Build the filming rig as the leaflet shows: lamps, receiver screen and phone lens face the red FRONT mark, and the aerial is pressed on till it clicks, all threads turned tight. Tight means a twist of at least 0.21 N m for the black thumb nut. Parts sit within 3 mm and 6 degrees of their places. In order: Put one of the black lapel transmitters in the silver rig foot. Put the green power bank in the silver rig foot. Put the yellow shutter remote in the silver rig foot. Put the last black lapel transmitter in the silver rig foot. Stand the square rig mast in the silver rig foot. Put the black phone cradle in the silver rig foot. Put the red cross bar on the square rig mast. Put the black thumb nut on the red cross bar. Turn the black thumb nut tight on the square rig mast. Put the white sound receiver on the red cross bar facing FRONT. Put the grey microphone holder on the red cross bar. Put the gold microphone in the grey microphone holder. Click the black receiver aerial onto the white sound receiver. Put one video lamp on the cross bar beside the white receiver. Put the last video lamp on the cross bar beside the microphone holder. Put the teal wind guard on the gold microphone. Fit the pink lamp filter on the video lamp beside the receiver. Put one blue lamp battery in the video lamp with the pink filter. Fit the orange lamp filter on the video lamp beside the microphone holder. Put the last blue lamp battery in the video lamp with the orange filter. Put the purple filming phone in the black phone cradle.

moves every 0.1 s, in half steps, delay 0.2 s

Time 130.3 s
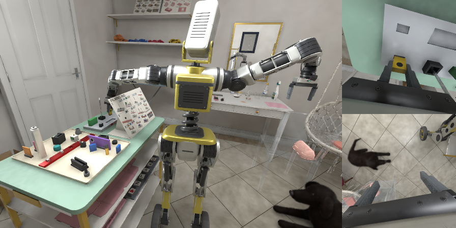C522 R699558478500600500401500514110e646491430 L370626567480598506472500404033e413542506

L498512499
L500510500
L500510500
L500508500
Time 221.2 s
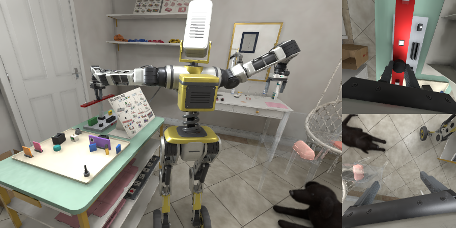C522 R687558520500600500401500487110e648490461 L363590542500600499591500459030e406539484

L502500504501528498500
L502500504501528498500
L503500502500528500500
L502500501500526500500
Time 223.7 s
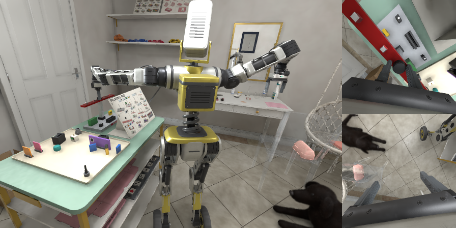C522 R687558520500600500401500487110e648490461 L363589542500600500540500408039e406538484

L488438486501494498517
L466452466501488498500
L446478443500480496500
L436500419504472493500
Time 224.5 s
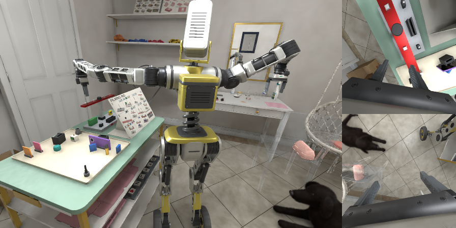C522 R687558520500600500401500488110e648490461 L348579521505600504562500421056e404532480

L506552395507470495500
L514556397506468494500
L517560396506468494500e513446415
L519564393507468495500e516454428
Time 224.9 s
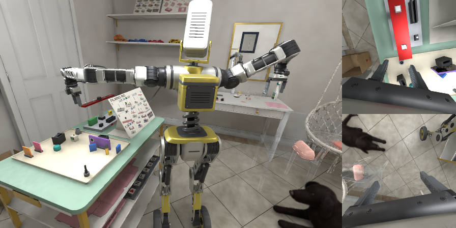C522 R687558520500600500401500487110e648491461 L346591497507599510579500439056e401531454

L518564395509468496500e515468444
L514572409507474495500e511492465
L512580428505480496500
L506578457503486499500
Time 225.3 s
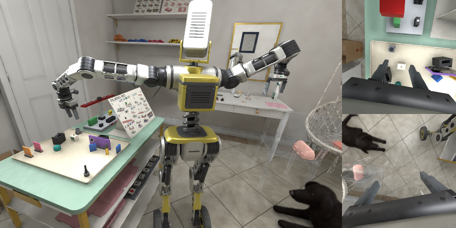C522 R687558520500600500401500487110e648491461 L349605474507598517592500460056e404520437

L502566480
L501542494
L501518498
L500506500
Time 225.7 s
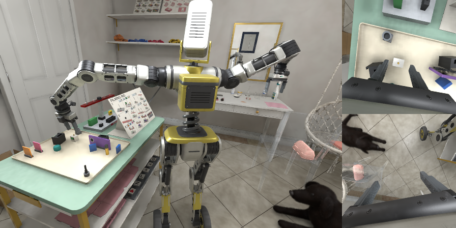C522 R687558520500600500401500487110e648491461 L351621466506598520595500468056e403524438

hold
hold
L500508500
L500518500
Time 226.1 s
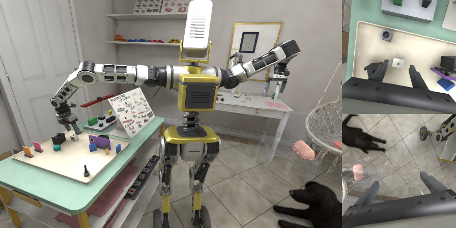C522 R687558520500600500401500487110e648490461 L351622466506598520595500467056e403526439

L500532500
L500542500
L500544500
L498538499
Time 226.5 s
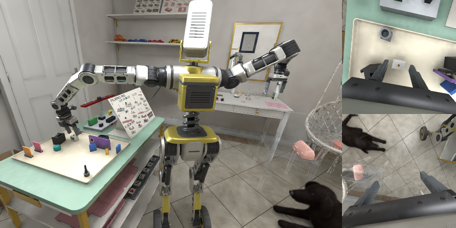C522 R687558520500600500401500487110e648490461 L351628466507598520595500467056e402528442

L498524499
L500512500
hold
hold
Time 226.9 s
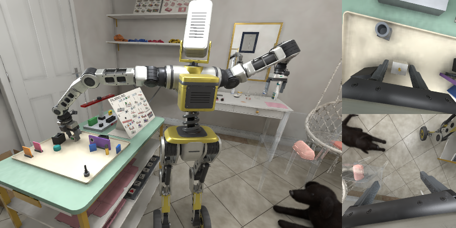C522 R687558520500600500401500487110e648490461 L350634466506598520595500467056e401533448

L501500498500498500460
L500500500500498500460
L500500500500500500460
L500500500
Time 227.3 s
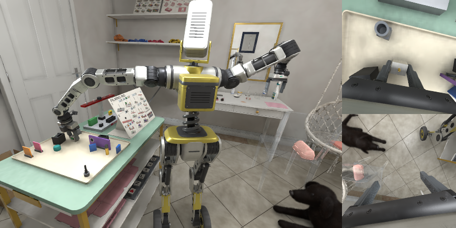C522 R687558520500600500401500487110e648490461 L351635466506598520595500468036e401534448

hold
hold
L500486500
L501468503
L504444509501496498500
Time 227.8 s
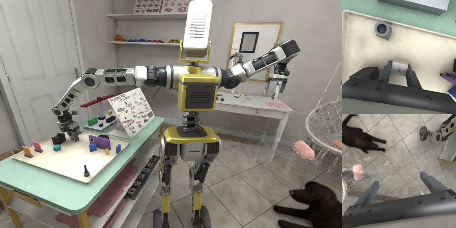C522 R687558520500600500401500487110e648490461 L351635466506598519595500468035e401534448

L505420519501490498500
L505402535500482500500
L508392549498474499500
L508388558500472500500
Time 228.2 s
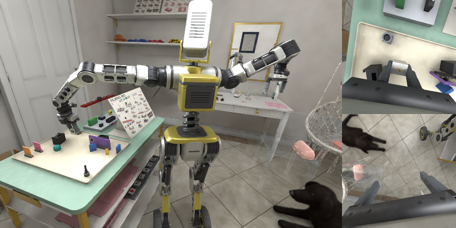C522 R687558520500600500401500487110e648490461 L351620469505598520596500473035e403526439

L507390562500470500500
L510394566501466498500
L513402573501462498500
L512414582502458501500
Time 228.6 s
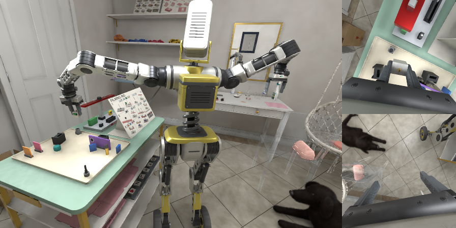C522 R687558520500600500401500487110e648490461 L353595482501598520600500495035e406514433

L514428591502454501500
L517446598501450498500e491490543
L517462601501450498500e486504552
L515478592502454501500e481520552
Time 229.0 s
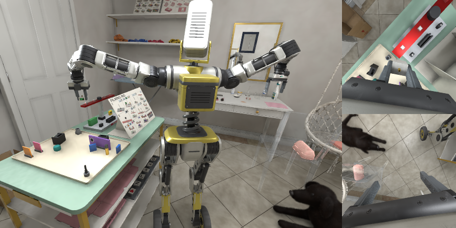C522 R687558520500600500401500487110e648490461 L356577501494598519596500528035e407508436

L513492580502460501500e479544543
L513496573502466501500e476580541
L510496562502472501500e478614545
L502500540502476501500e491644548
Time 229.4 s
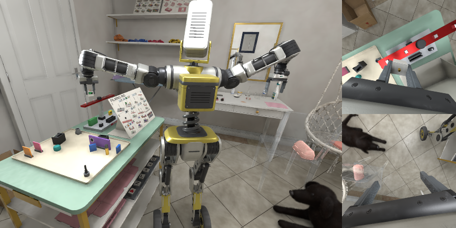C522 R687558520500600500401500488110e647490461 L360574520488598516582500558035e403512447

L500502528500478500500e505642566
L507498536500480500500e511584569
L509498540499480502500
L509496545501478503500
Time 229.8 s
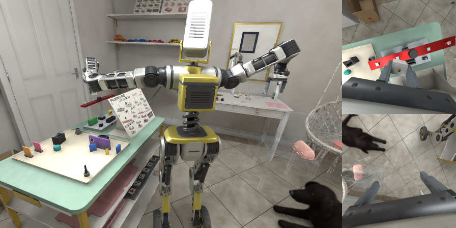C522 R687558520500600500401500487110e648491461 L361574529486598514570499572035e401541459

L511498564502468501500
L516500588500458500500
L518502592500456500500
L516504579501460503500e527478581
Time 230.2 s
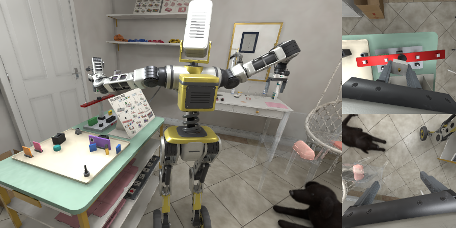C522 R687558520500600500401500487110e648491461 L363574541483598511552500585035e404547473

L509516552501474503500e517480547
L504530525502486501500e508498518
L501530510
L499518502
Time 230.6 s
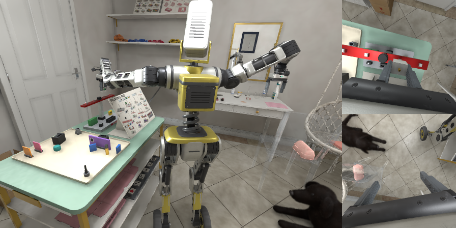C522 R687558520500600500401500487110e648491461 L367576556480598505529501596035e410544492

L500508500500500500500
L500506500
hold
L500502500
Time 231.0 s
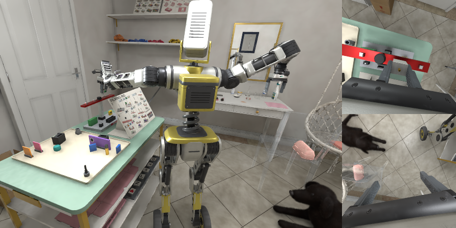C522 R687558520500600500401500488110e648491461 L367580556480598506527500596035e411545492

hold
hold
L498500499
hold
L500500500
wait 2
L500504500
L500508500
